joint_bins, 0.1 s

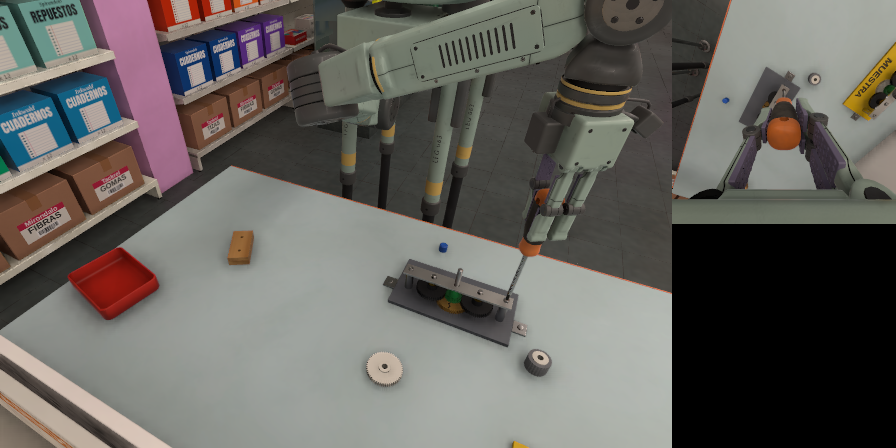R joints -11 112 -70 79 -71 112 -30, 530 428 212, 0 1 -100, 78 62 0, 30. Torso joints 597. Base. Camera 1002 440 520, -64 -45 -63, -57 82 0

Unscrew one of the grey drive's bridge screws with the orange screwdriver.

129 131 126 128 132 126 82 0 127 128 128 128
